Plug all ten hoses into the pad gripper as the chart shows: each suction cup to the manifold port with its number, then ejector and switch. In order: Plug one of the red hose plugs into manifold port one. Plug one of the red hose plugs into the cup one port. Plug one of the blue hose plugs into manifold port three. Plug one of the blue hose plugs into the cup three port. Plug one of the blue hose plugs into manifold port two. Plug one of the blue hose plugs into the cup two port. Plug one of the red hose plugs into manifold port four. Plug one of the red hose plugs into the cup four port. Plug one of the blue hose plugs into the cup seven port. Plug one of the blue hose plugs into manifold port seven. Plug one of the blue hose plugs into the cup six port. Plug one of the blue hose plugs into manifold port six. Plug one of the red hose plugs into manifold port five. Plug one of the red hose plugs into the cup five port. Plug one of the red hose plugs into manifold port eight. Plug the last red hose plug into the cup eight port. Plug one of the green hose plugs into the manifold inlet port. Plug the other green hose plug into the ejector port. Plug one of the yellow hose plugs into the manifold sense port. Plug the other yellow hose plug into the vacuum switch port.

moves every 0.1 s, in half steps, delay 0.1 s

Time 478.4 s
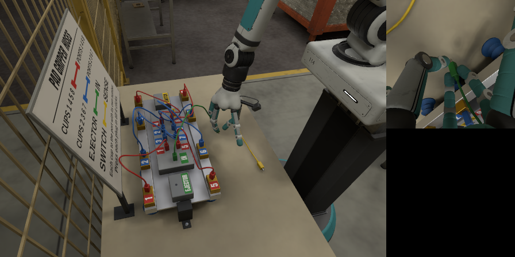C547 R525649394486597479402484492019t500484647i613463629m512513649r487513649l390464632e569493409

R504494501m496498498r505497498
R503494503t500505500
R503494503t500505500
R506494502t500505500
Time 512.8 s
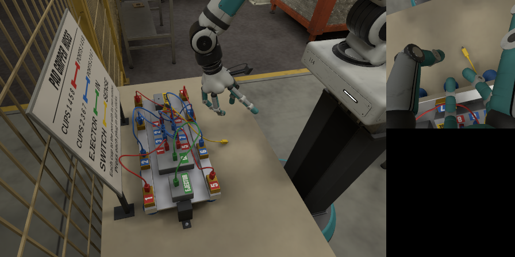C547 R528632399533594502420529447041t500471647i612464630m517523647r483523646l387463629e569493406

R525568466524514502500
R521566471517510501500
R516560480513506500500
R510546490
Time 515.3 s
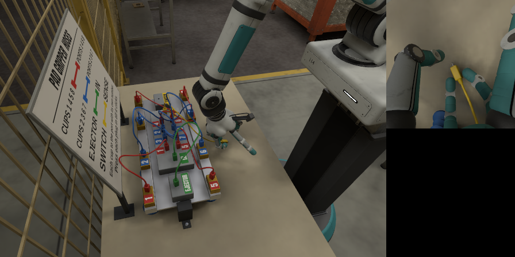C547 R532660390535592517417539460041t500472647i612464630m517523647r483523646l387463629e554512393

R496502499t500505500m497496500r503496500
R496502499t500505500m497496500r503496500
Rt500505500m497496500r503496500
Rt500505500m498498500r502498500
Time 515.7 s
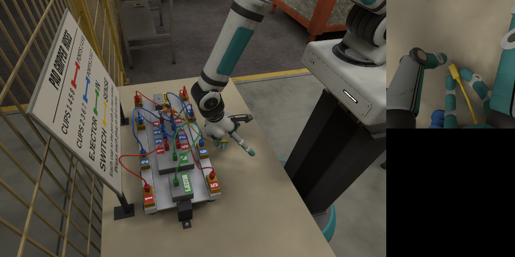C547 R531661389535592517417539460030t500478647i612464630m514519647r486519647l387463629e553513392

Rt500505500m500501500r500501500
Rt500505500
Rt500505500
Rt500505500
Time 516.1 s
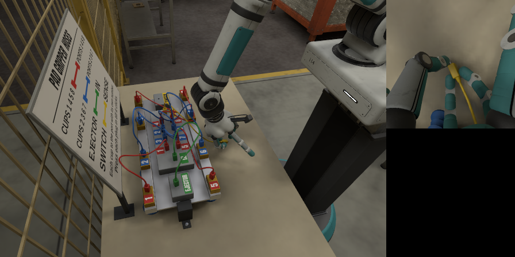C547 R531661389535592517417539460024t500484647i612464630m514518647r486518647l387463629e553513392

Rt500505500
Rt500506500
Rt500506500
Rt500506499
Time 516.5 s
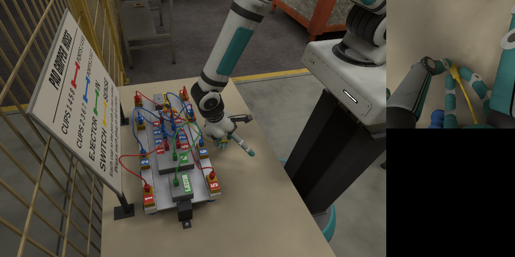C547 R531661389535592517417539460021t500490647i612464630m514518647r486519647l387463629e553513392

Rt500503497i501499499m497497498r503497498l501500501
Rt500503496m495495497r504495497l503501503
Rt500498498m496495498r504495498l502501502
Rt500493502m496496500r504496500l501500500
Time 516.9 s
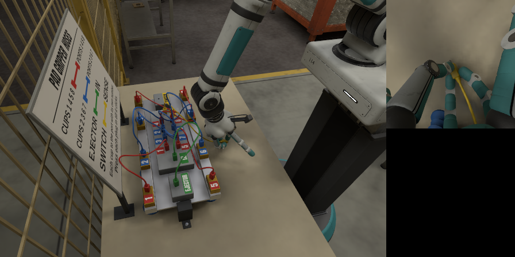C547 R531661389535592517417539460015t500496644i612464630m513516646r487517646l387463629e553513392

R502496501t500489503r504497501l499499499
Rm496498500l498499498
R502494501t500495501m495498500r505497500
R502488504m494498499r506497499
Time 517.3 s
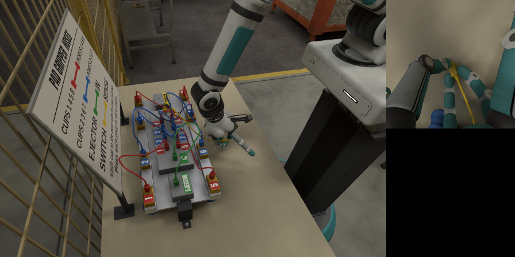C547 R531661389535592517417539460018t500487646i612463630m513514647r487514648l387463629e553513392

R500476503m493497498r507497498l499500499
R500464503r507497497
R502452501m492497497r508498497
R503452503r509498496
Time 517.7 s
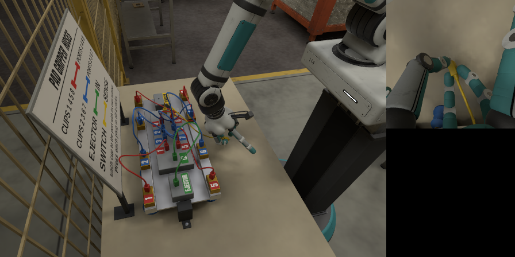C547 R531657389535592517417539460017t500485647i612463630m512513648r488512648l389464631e556509393

R503468503m491498497
R500488503m490498497r510498496
Rm489498496
Rr511498496
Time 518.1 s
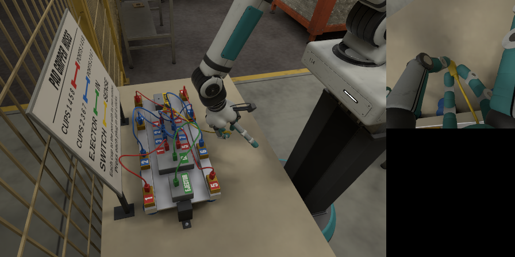C547 R531650389535592516417539460016t500485647i612463630m512512648r488512647l389464631e559505394

R502498501m488499496
Rm488499496r512499496
R500494503499498502500m487499495r512499495
R501486506496496502500r513499495
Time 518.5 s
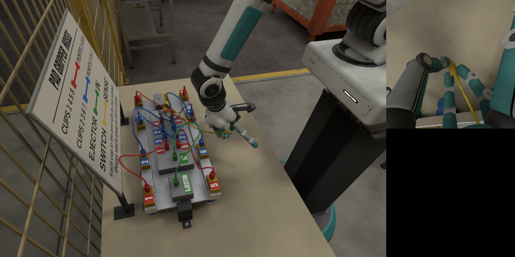C547 R531650389535592517417539460016t500485647i612463630m512512648r488512647l389464631e559505394

R502472510492492504500m486499495
R506452515488488508500m486499495r514499495
R508434519483482512500m485499495r515499495
R508420522480478512500m485499494
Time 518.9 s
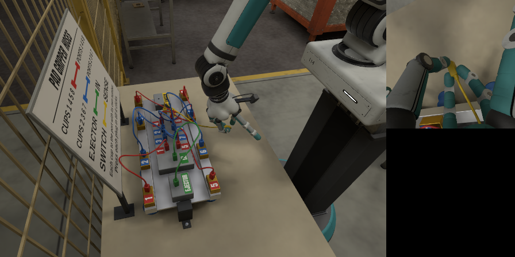C547 R531643391530595513419532452016t500485647i612463630m512512647r488512647l389464631e564499397

R505414525479476514500m484499494r516498495
R503414528477476515500r516498494
R496420530476476514500m483499494r517498494
R484428536477476512500
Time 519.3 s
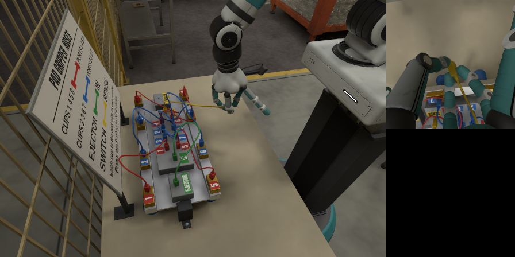C547 R531625396518598501426514434017t500485647i612463630m512512647r488513647l389464631e581485405

R470438543479476514500m482498493r518498493
R458450548479476514500
R447462552479476514500r519498493
R439474553477476515500m481498493r520498492
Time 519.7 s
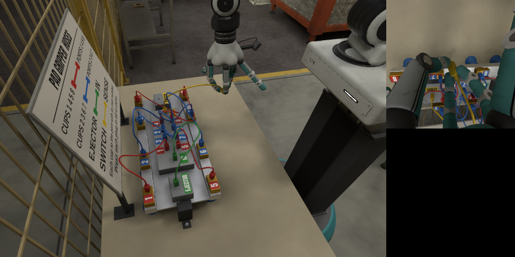C547 R524613405509599487439495421017t500485647i612463630m511512647r488513647l389464631e591480412

R434484552477476515500r520497492
R428492550477476515500m480498492
R427500549477476515500r521497492
R425506548477476515500m479498491r521497491
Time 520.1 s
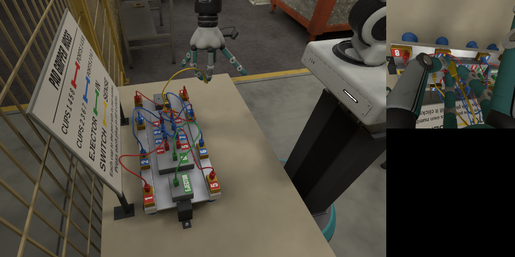C547 R509610415502596471455475414017t500485647i612463630m512513647r488513647l389464631e585483419

R425508545477474515500r522497491
R424512539477474515500m478497491
R424518534477476515500r522496490
R422526529476478517500m477497491r523496490
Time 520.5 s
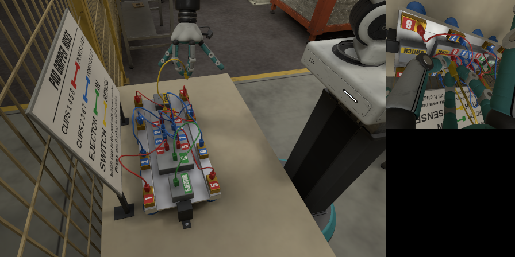C547 R492612424499590456475457413017t500485647i612463630m512513647r489513648l389464630e572492427

R423534525477480515500m477497490
R425542516481482513500m476497490r524496489
R428548509487486510500
R442552502492492507500m476497489
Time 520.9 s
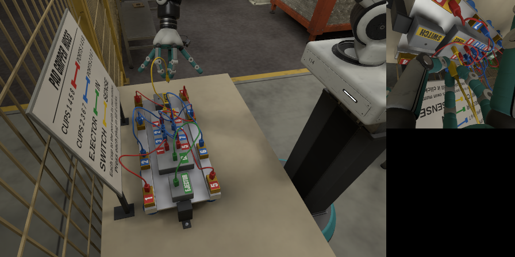C547 R475620428498582442493443418017t500485647i612463630m511513647r489513647l388464630e558508436

R459552500m475496489r525495488
R477546497
R491538498m474496489
R498526499m474496488r526495487
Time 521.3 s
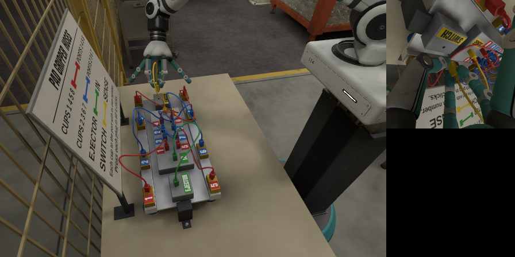C547 R467631428499580440496440420016t500485647i612463630m511513647r489513647l388464630e549523438

R501514498
Rm473496488r527495487
Rm473496487
Rr527495486
